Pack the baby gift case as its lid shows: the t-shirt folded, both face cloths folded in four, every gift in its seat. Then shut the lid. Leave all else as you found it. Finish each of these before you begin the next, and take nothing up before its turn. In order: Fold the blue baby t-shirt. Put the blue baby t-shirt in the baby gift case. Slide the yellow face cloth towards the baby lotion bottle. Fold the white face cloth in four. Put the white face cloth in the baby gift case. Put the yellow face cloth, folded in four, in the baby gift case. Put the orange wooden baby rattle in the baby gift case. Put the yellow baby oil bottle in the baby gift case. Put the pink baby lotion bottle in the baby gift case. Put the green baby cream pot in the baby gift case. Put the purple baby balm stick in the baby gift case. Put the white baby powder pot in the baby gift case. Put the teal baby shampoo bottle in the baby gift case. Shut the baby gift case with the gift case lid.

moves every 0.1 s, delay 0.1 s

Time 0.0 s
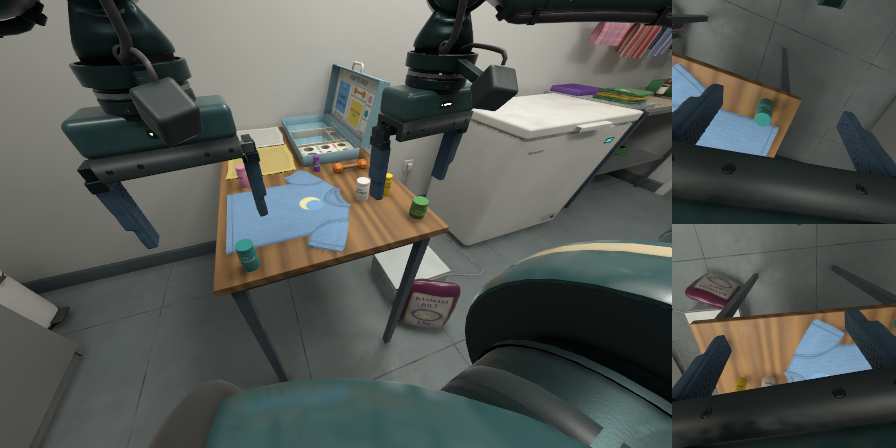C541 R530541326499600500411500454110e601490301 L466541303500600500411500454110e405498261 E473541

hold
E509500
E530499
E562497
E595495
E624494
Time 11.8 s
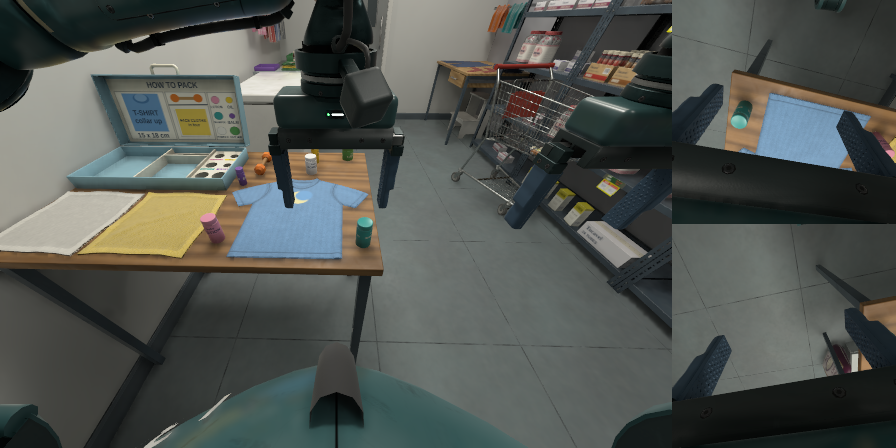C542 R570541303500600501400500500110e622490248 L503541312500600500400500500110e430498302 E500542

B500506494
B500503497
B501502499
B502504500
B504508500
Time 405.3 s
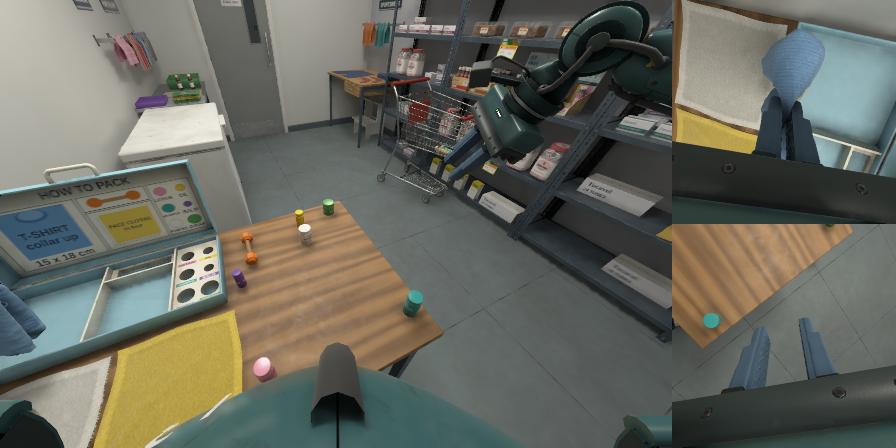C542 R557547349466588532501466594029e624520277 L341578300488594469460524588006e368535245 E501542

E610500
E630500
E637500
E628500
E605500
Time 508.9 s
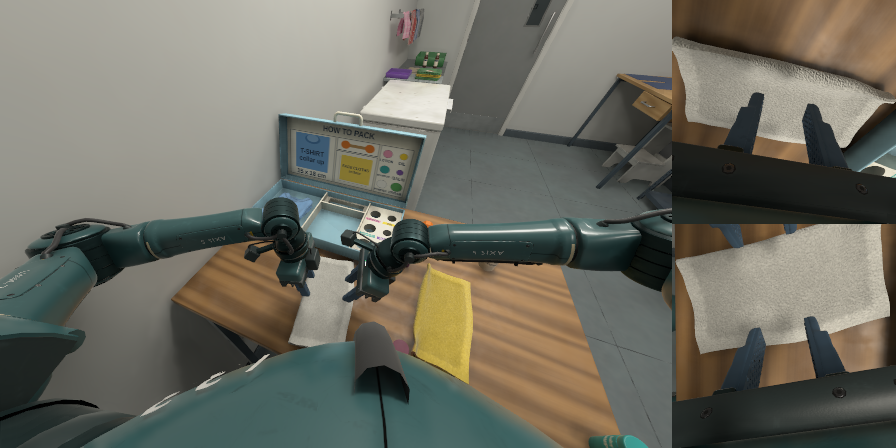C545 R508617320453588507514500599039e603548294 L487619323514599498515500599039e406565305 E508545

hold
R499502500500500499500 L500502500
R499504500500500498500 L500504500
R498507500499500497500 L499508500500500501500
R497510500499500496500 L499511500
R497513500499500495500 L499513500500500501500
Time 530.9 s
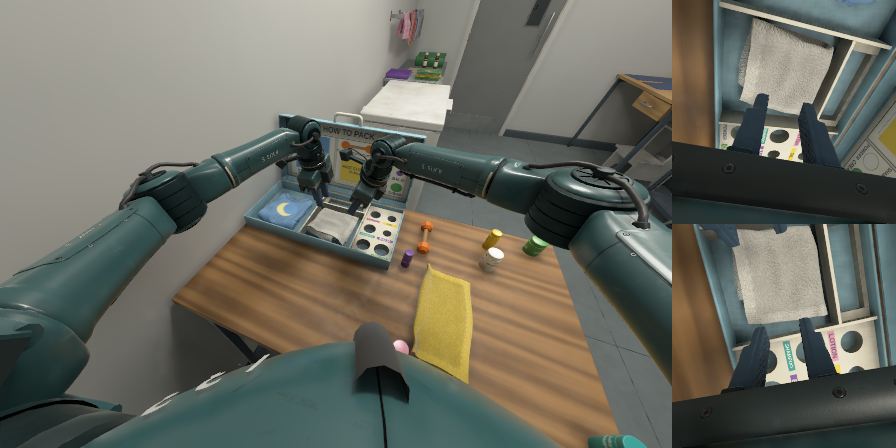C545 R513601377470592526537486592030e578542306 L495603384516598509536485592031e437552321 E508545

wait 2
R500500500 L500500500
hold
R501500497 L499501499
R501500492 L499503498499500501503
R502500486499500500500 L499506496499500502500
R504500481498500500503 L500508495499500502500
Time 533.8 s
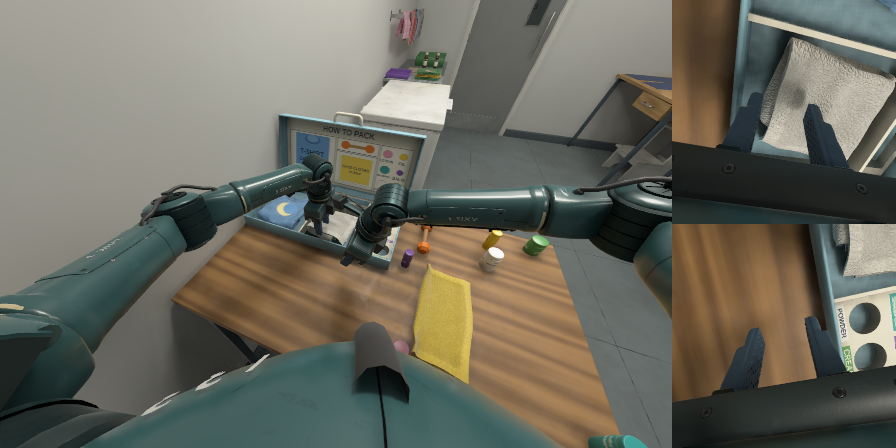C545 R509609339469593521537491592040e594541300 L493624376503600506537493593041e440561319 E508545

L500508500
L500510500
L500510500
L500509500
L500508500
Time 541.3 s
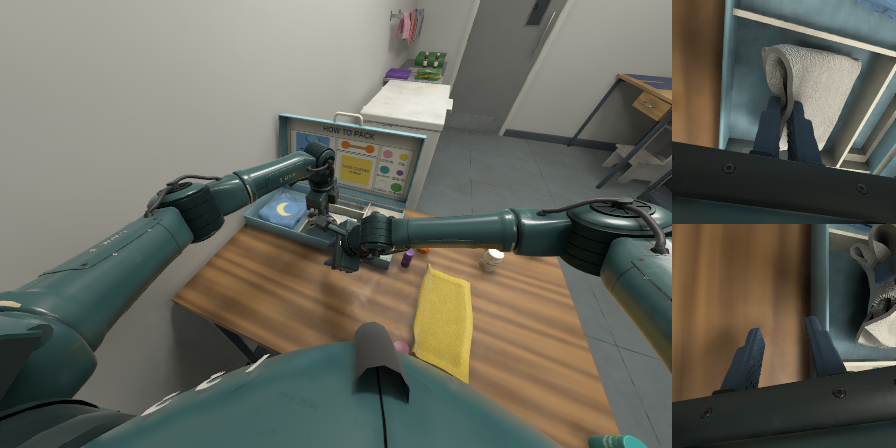C545 R497615345456580540515462591040e589549301 L495618380502600506537494593009e443557320 E508545

L500501500
L501502499
L501504497
L501506496501500500500
L501509495
L502510494
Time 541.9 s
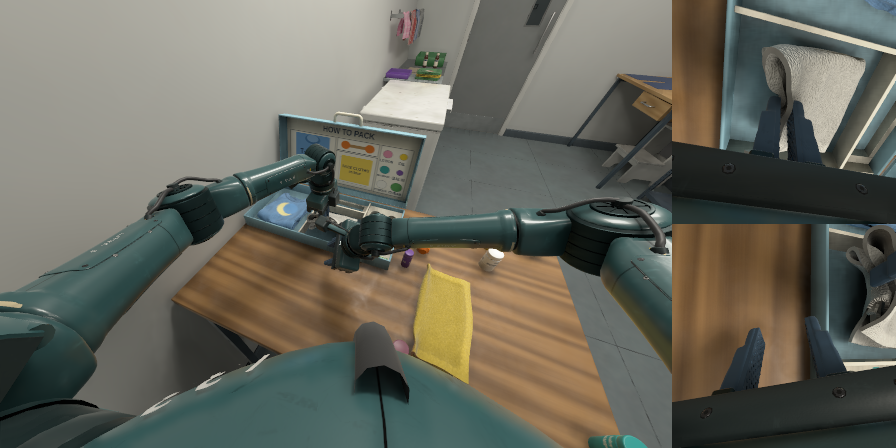C545 R497615345456580540515463591040e589549301 L495620379502600506537493593009e443558320 E508545

L501510494
L499510495
L497510496
L497510496
L497510496
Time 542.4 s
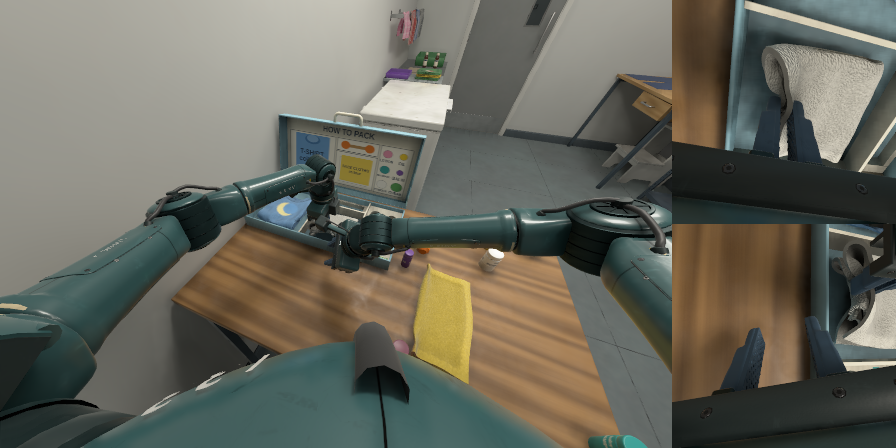C545 R497615345456580540515463591040e589549301 L495625376503600507537493593009e441561319 E508545

L497509496
L497508497500499500506
L499505497
L500503498500500500510
hold
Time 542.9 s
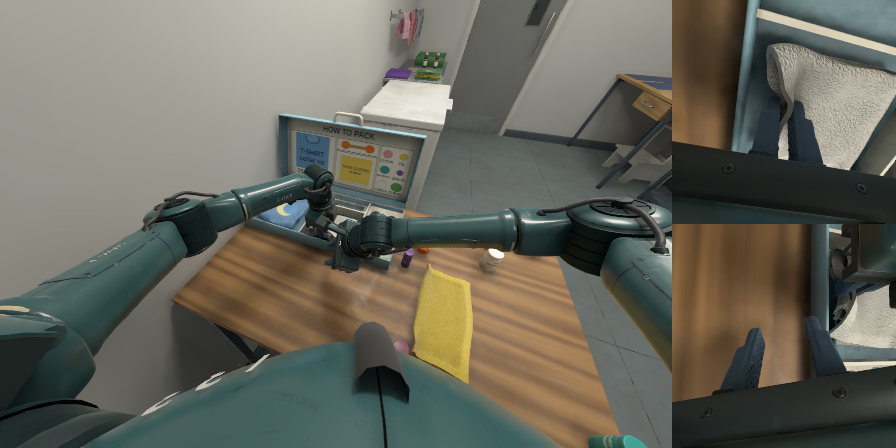C545 R497615345456580540515463591040e589549301 L494629374502600507536493593010e439563318 E508545

L499501500500500500490
hold
hold
hold
L500500500500500500505
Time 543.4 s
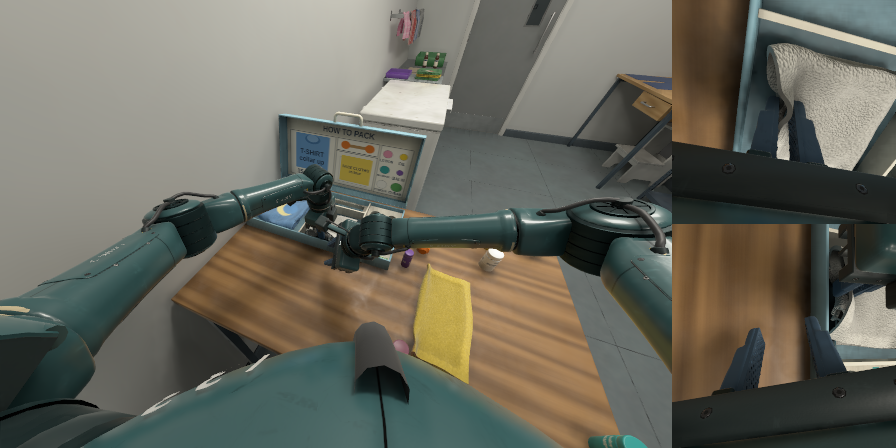C545 R497615345456580540515463591040e589549301 L494630374502600507537493593011e439563318 E508545

hold
hold
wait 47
L500500500500500500503
L500500499
L499499498500500500503
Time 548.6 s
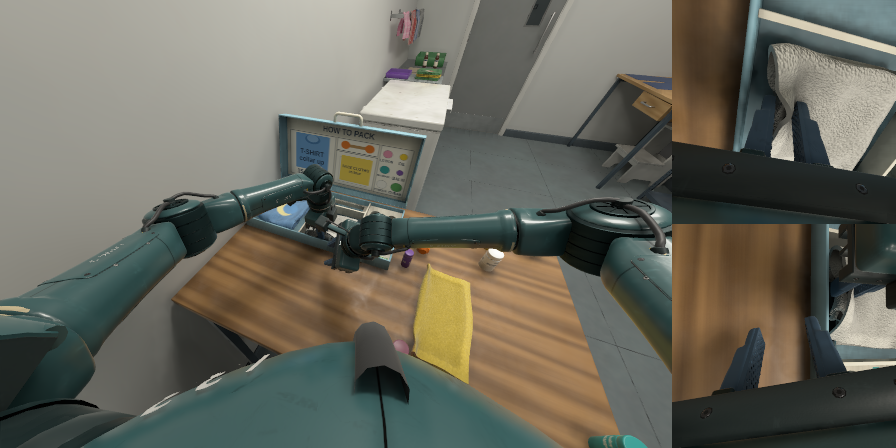C545 R497615345456580540515463591040e589549301 L494629374503600507537493593019e439563318 E508545

L498497497
L498494496
L499490497
L500486499500500500503
L500483500500500499500
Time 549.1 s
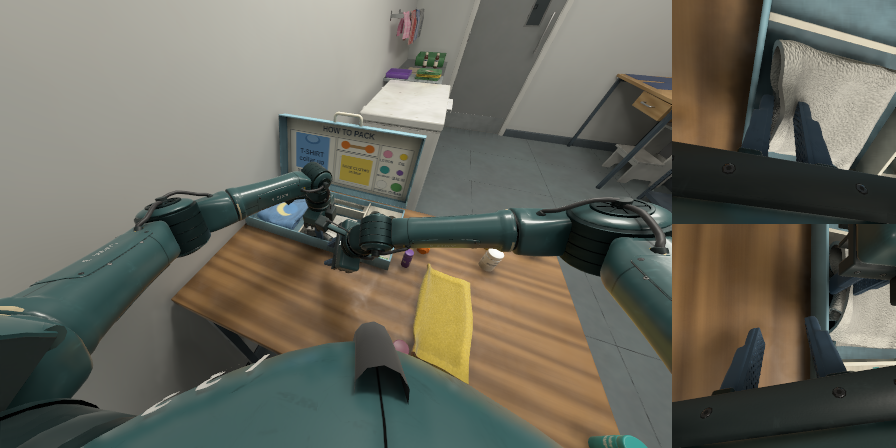C545 R497615345456580540515463591040e589549301 L493626372503600507537493593024e436563318 E508545

L499481501
L498479503499500498500
L499478503499500498505
L499477504499501498500
L498479503499501498500
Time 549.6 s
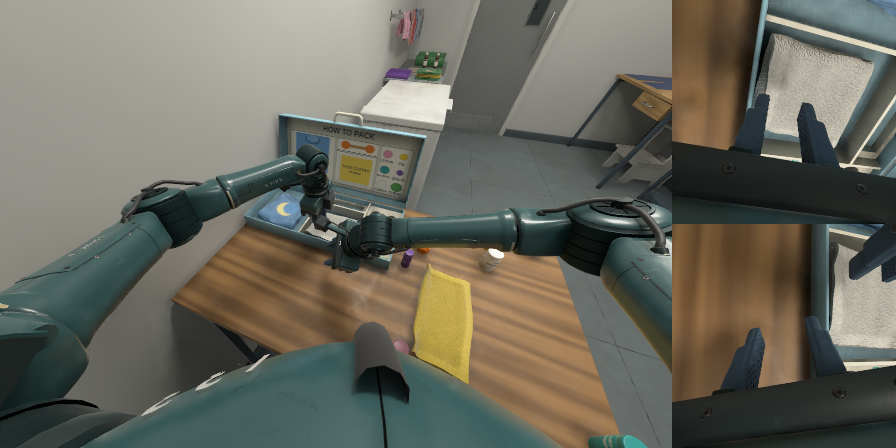C545 R497615345456580540515463591040e589549301 L493615373505600506537492593029e434558319 E508545

L498484503499500498500
L499490502
L499496501
L500499500
hold
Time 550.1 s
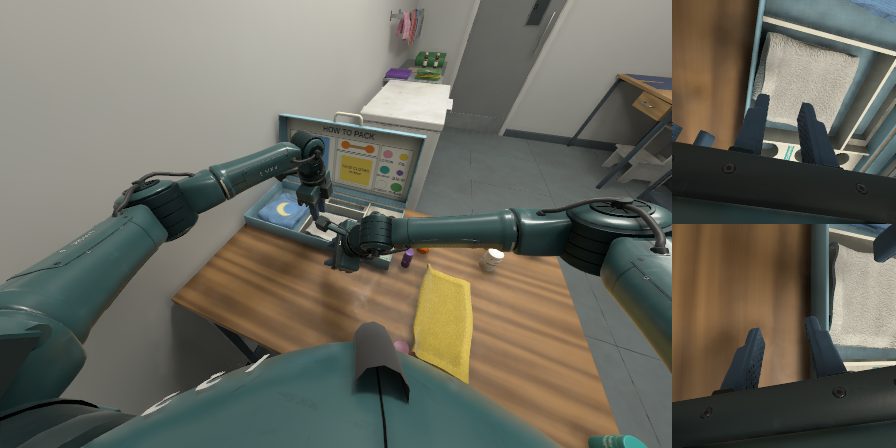C545 R497615345456580540515463591040e589549301 L492609374507600505537493593029e433555320 E508545

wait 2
R503499499 L501499499
R507498497499501500500 L503499497500500500503
R512496495497502500500 L505498495
R517494494496503500500 L507497493499500499500
R522492492495504500500e517488494 L509496491
R526491490493504500500 L511495489499500499500
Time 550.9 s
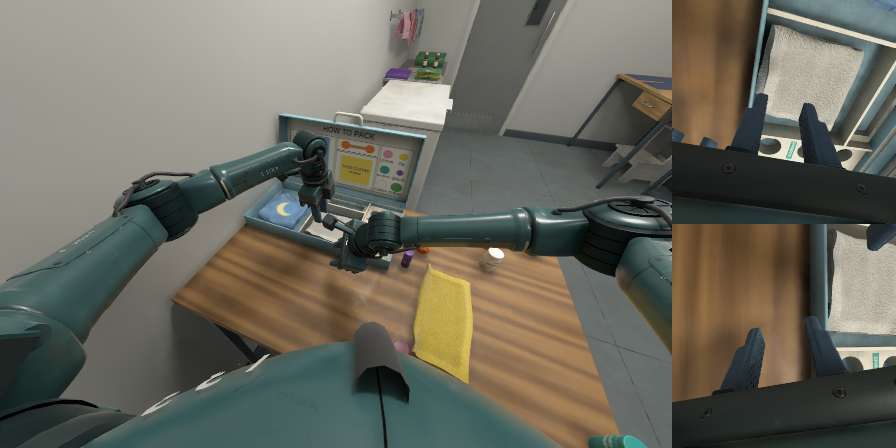C545 R502614343457582539518466592040e594547299 L494608372508600505537493593032e433555319 E508545

R530490488492505499500 L513494487499500499500
R534490486492505499500 L515493484498500499503
R535491485492505499500 L518495481
R535491485492504500500 L520497479499500499500
R535493485493504500500 L522498476498500499500
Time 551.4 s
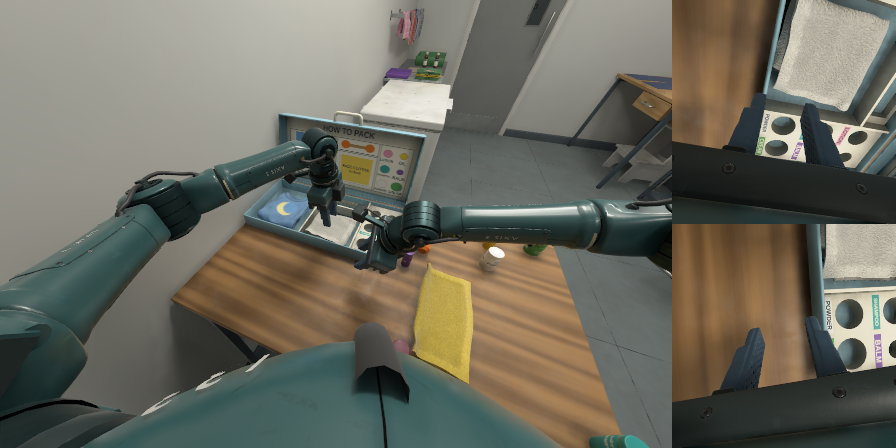C545 R518608337461587531526478594040e607540292 L501605365509600502537494593035e434555320 E508545

R535494484494504499500e525488478 L524499474
R534496484494503499500 L528501471498500500500
R534497483494503500500 L529502468498500500503
R534498483494503500500 L530502466
R534498483494502499500 L531502466498501499503
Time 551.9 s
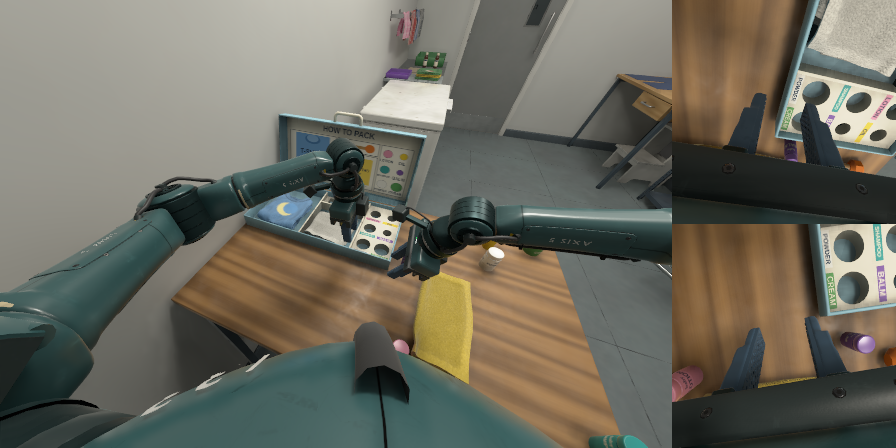C545 R537605328463590523532489594040e620536280 L515605350510599499537497593036e440558320 E508545

R533499483495502499500 L531503467
R533500484495502500500 L530504468498500500500
R531502485496502500500 L529506471
R528503486496502500500 L528507474499500499500
R525506486 L527508478499500499500
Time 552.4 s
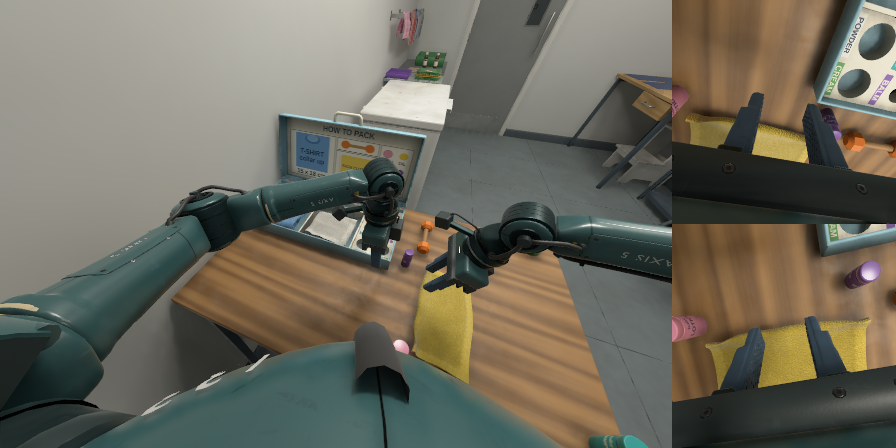C545 R555605320464592517536497593040e630536264 L531607332510599497537499593039e452561319 E508545

R523509487498501499500 L526510481
R521511488 L525512484
R519513489 L524513487
R518513490 L523513488
R518513490 L523513488
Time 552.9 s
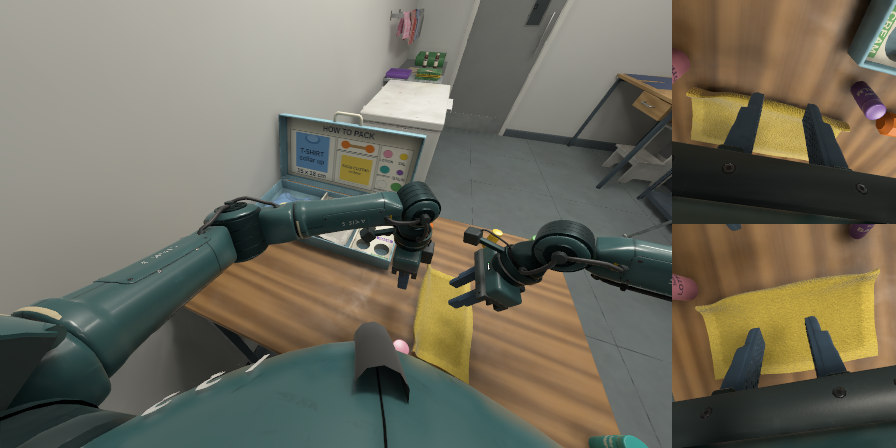C545 R567610313465593514537500593040e635537252 L545612322511599496537500593039e464564316 E508545

R517512491 L521512489
R515511492 L519511490
R512510493 L516509492
R509508494 L513507494
R507505496 L509505496
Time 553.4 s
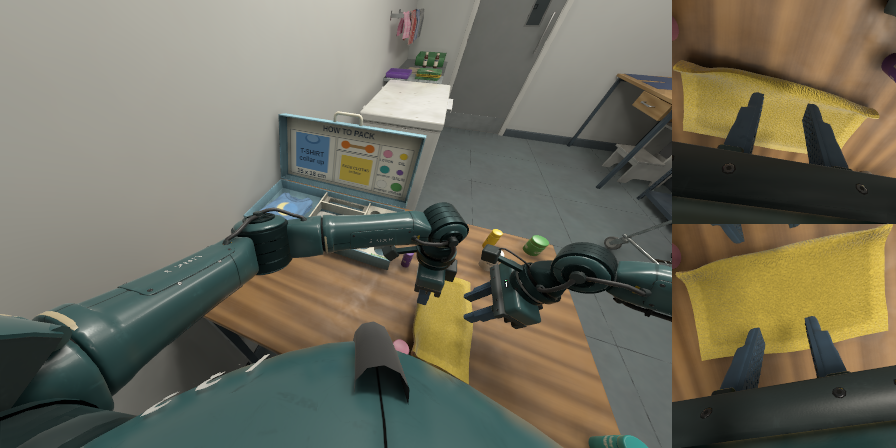C545 R575616309465593514537499593040e637539245 L555618317511599496537500593039e474566312 E508545

R505503498 L506504497
hold
hold
hold
hold
hold
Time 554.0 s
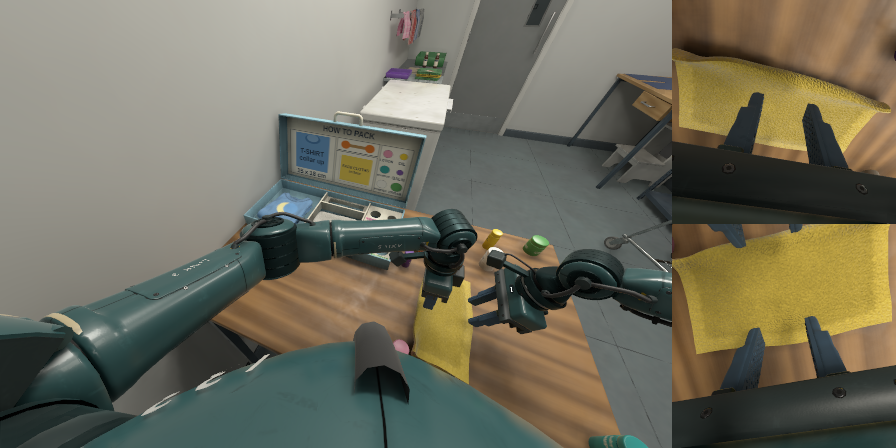C545 R577618308465593515537499593040e637539243 L558620315511599496537500593039e477566310 E508545

R499500500 L500499501
hold
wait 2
R499502500 L500502499
R498505500500500501500 L500505499
R497509501500500502500e499500506 L500509499499500499500
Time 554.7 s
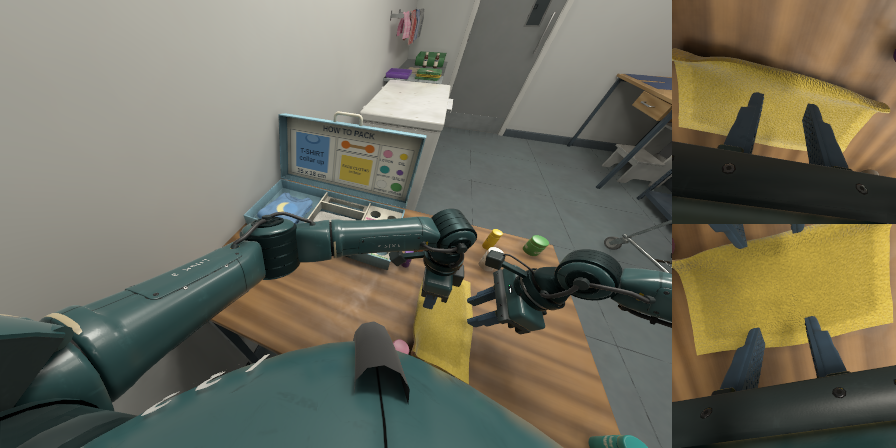C545 R577618308465593515537499593040e637539243 L558620315511599496537500593039e477566310 E508545

R496511501 L500512499
R496513501500499501500 L500514499
R497515500500499502500 L500515499500501499500
R498515500 L500514500
R499513500 L499513501
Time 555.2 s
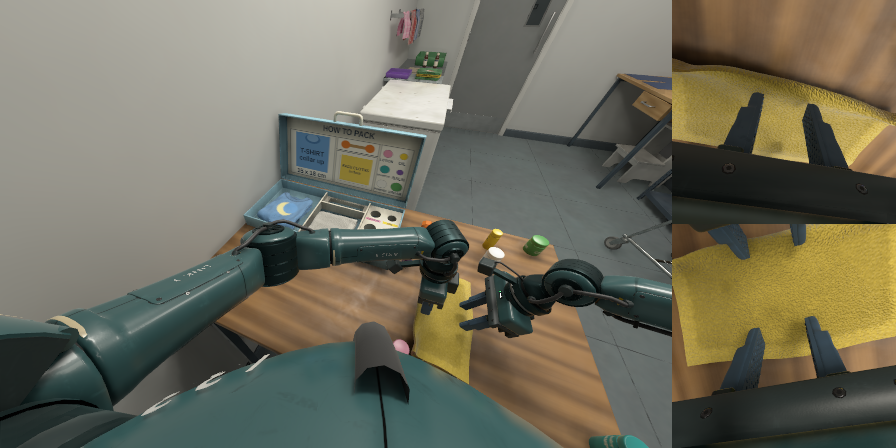C545 R575625308462591514537501593040e636540247 L558627315513599495538500593039e477569309 E508545

R500510500 L500510500
R500508500 L500508499
R500506500 L500506500
R500504500 L500504500
L500502500
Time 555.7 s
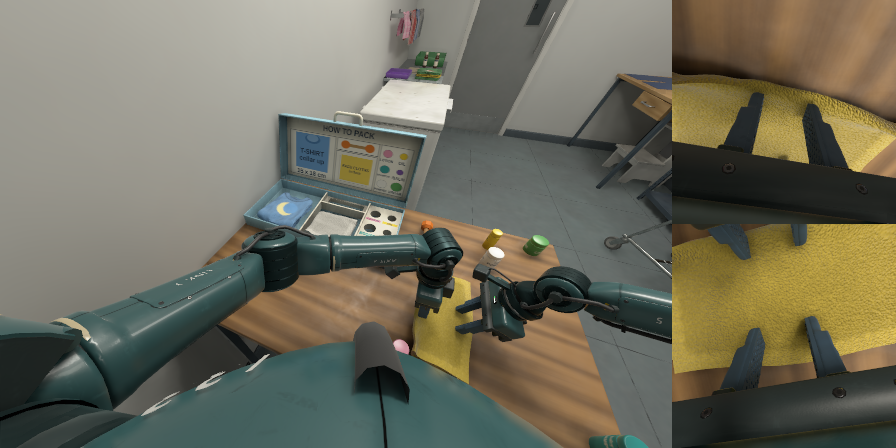C545 R574630308462591514537501593040e635542249 L558632315513599495538500593039e477571308 E508545

L500501500
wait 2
R500501500 L500501500
R500502500 L500502500
R499503500 L500503500
R499503501 L500504500
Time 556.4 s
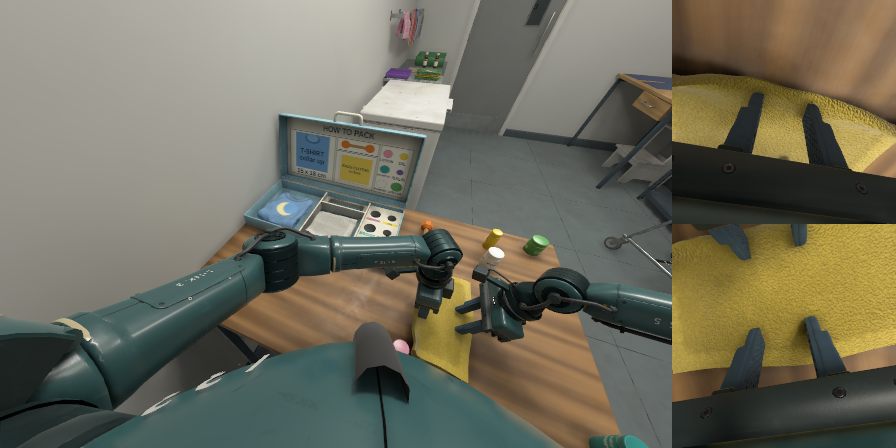C545 R574630308462591514537501593040e635542249 L559632315513599495538500593039e477572308 E508545

R499503501
R499503500 L500503500
R499503500
R499503500500500500500 L500504500
R499503500500500500492 L500504500500500500493
hold
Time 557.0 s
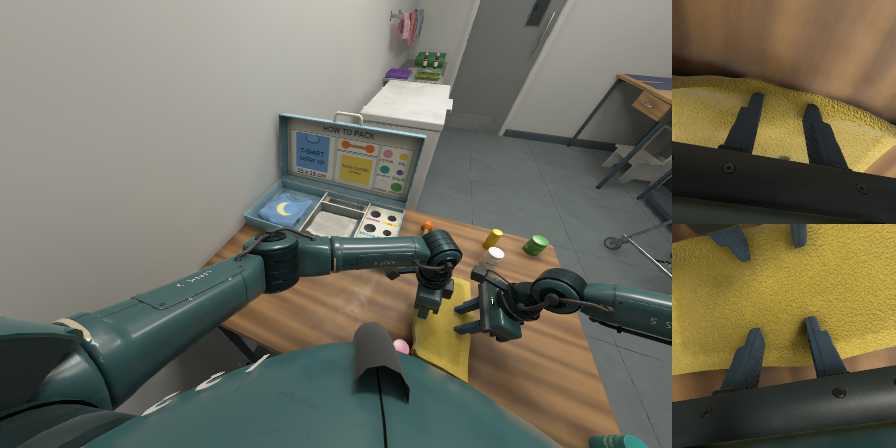C545 R574631309462591515537500593040e635543250 L559633315513599495538500593039e477572308 E508545

L500504500
R499503499 L500504500
R499504499
hold
R499503500499500500491 L500504500500500500491
hold
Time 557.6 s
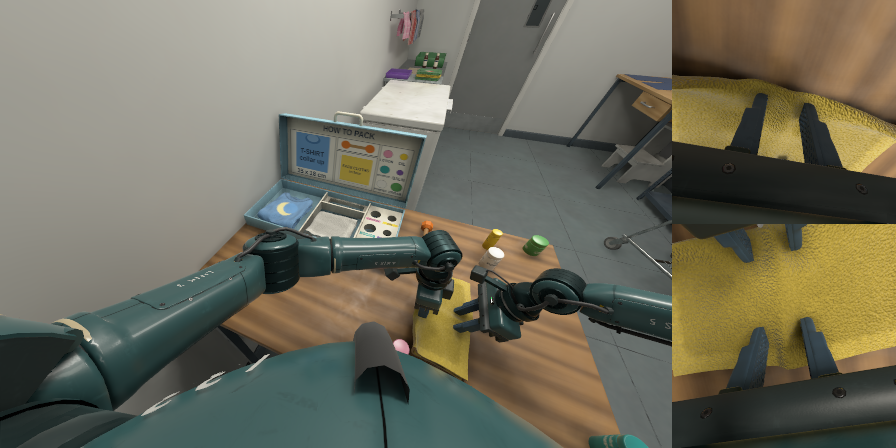C545 R574631309462591515537500593032e635543250 L559633315513599495538500593032e477572308 E508545

R499504499
hold
R500504499500500500492 L500505501500500500492
hold
L499504500
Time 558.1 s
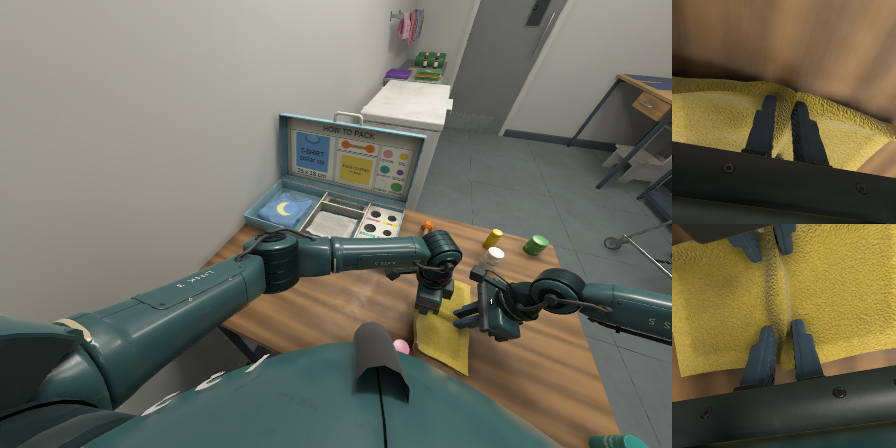C545 R574631309462591516537499593017e635543250 L559633315514599495538500593017e477572308 E508545

hold
R500504499499500500492 L500504500499500501492
hold
R500505499 L500505500
L500505500500500500500
R500504499499500500495 L499504500500500500495
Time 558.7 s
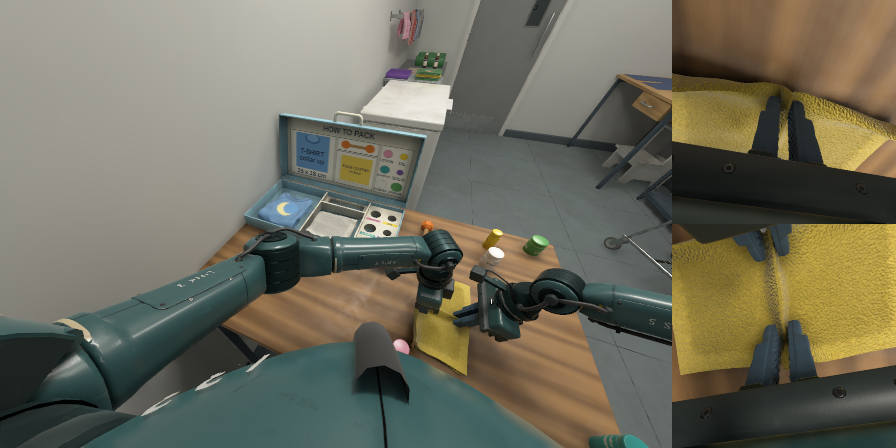C545 R574631309462591515537499593010e635543250 L559633315513599494538500593010e477572307 E508545

R500504499499500500495 L499504500500500500495
hold
L500505500
R500505499
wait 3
R500504499
hold
L499504500
hold
hold
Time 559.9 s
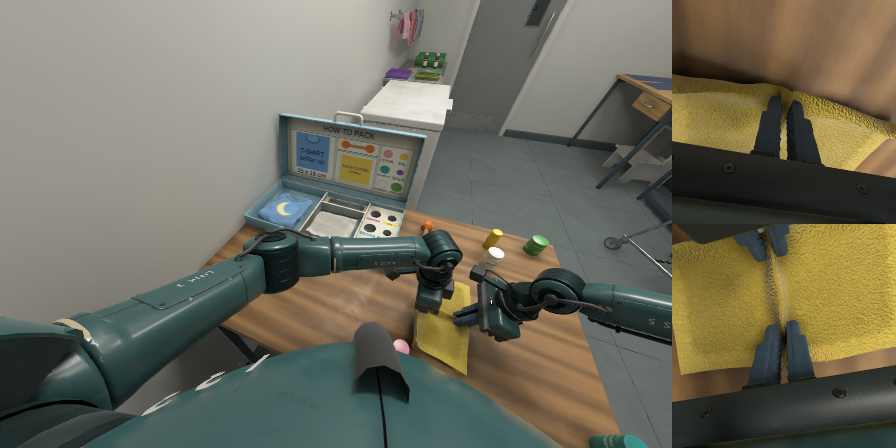C545 R574631309462591515537500593007e635543250 L559633315514599495538500593008e477572308 E508545

R500503499 L500503500
R500500499 L500500500
R500497499 L500497500
R500493499 L500493500
R500487500 L500487500
R500484500 L500484500
R499481501 L500482500
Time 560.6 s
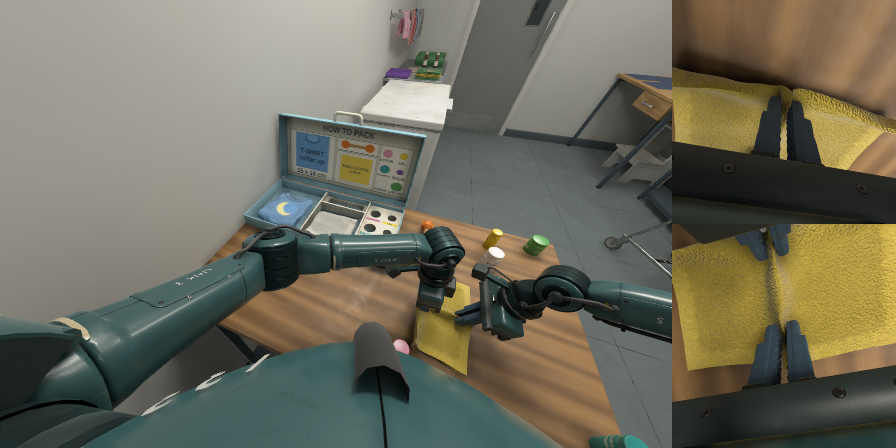C545 R574628309462591515537500593007e636542248 L559629315513599495538500593008e477571308 E508545

R499480501 L500480500
R499478501 L500478501
R500478501 L500478500
R499477501500500501500 L499477500
R498477501 L499476501
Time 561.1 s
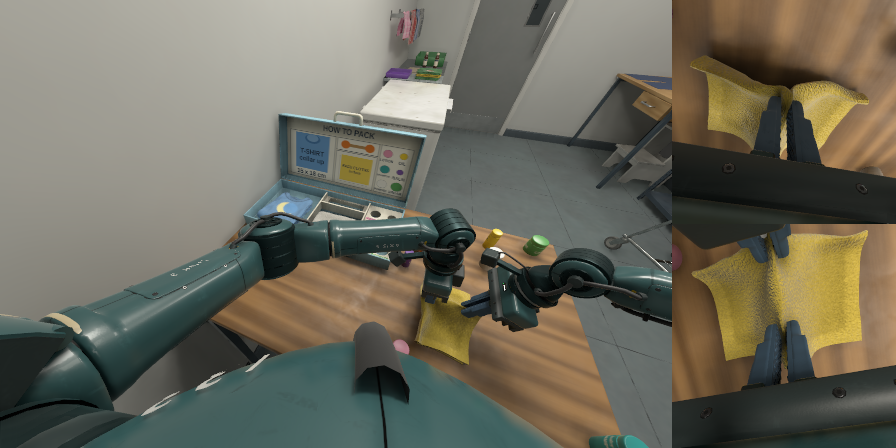C545 R574616309462592515537500593007e637539245 L559619315513599495538500593008e476566311 E508545

R498476501 L498476501
R497476501 L498476500
R496475502 L497476501
R494476503 L494476503
R491477505 L491477504
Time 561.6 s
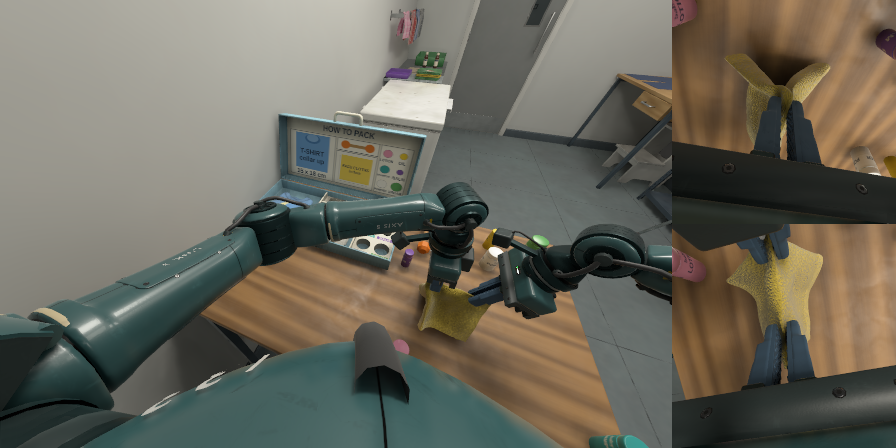C545 R572603309462591515536500593007e637536242 L557605315513599495538500593008e475561313 E508545

R488478507e498491511 L489478505e495496504
R485479508 L485479507e489492507
R482479510 L482480508
R478481511 L479481511
R476484513500501501500 L476484512
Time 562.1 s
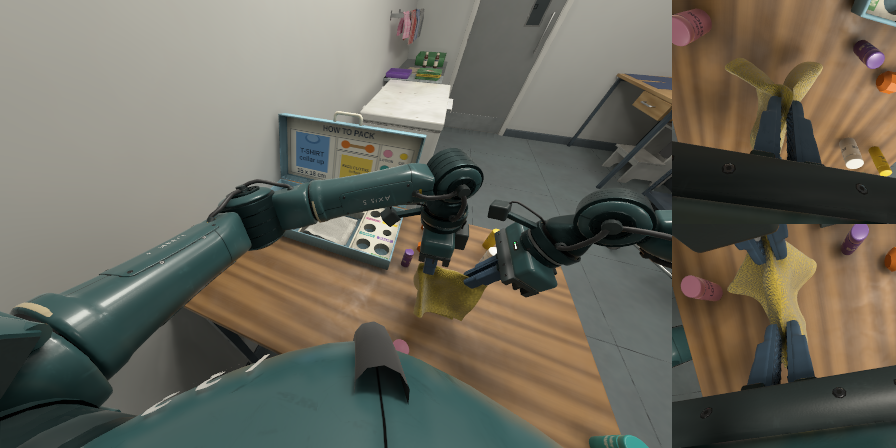C545 R565591312462591515536500593007e636532248 L551593319513599495538500593008e470556317 E508545

R473488515 L473487514
R471490517 L472490515
R470493518 L470493517
R469495518 L469495518
R468498519e480492534 L467498519
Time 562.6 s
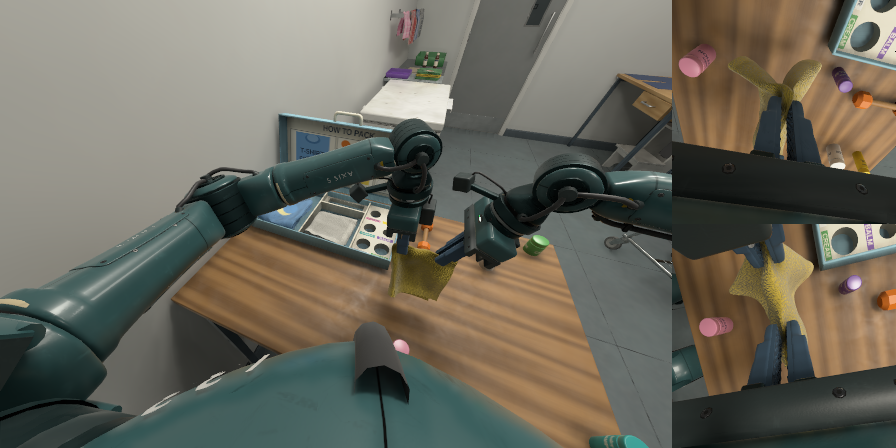C545 R551585320462591515537501593007e630529264 L536587326513599495538500593008e457554321 E508545

R467499520 L467499520
R466500521 L466500520
R466500521 L466501520
R468500521 L467501520
R469500521 L468500520
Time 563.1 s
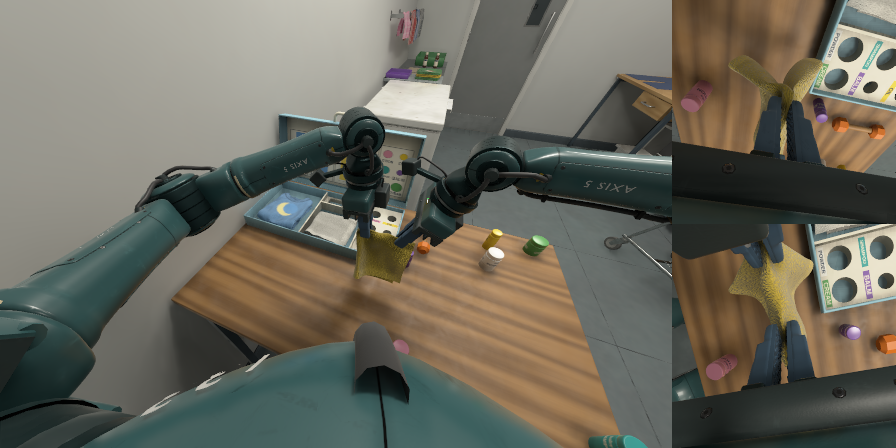C545 R533585331462591514537501593007e617527282 L518587337513599495538500593008e441554321 E508545

R470501521 L470500520
R472501521 L472501521
R475502521 L474502521
R477502521 L476502521
R478502522 L478502522
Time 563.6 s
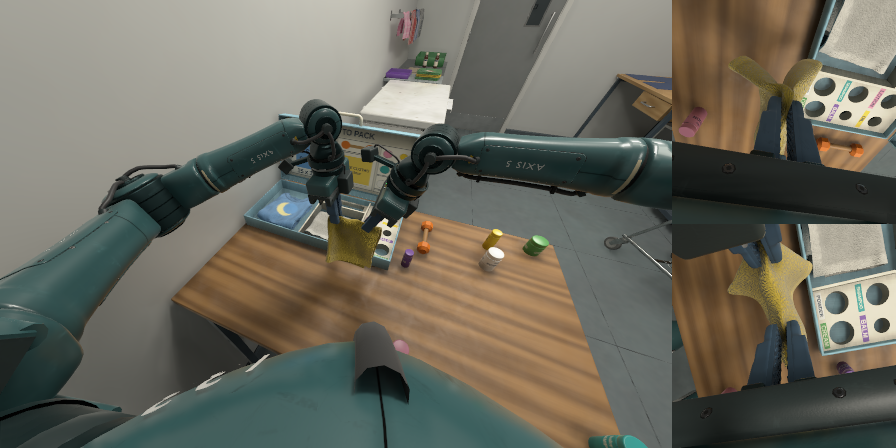C545 R518585342462591514537501593007e603528295 L503587348513599495538500593008e430553319 E508545

R479502522 L479502522
R481503521 L480502521
R482503520 L481503520
R484504519 L483503519
R485505518 L485504517
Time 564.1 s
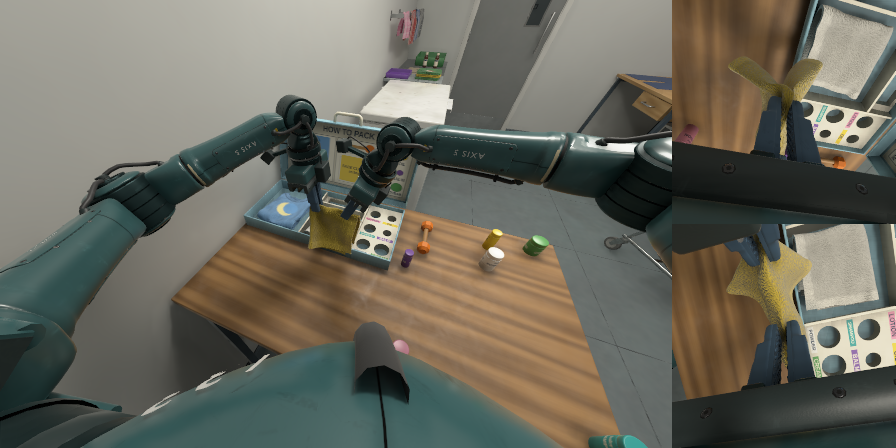C545 R506586353461591514537501593007e589530302 L491588360513599494538500593008e425551319 E508545

R488505515 L488504515
R490504512 L490505513
R493504509 L492504509
R495504507 L495504506
R497503505 L497503504
